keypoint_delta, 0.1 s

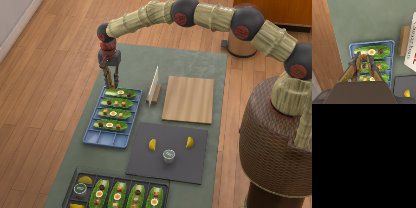R -208 1381 1595, 2 100 -1, 98 -2 -22, 18. Base. Camera 2316, 0 69 73, 100 1 0

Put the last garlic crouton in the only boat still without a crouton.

R497522503501499501492500503
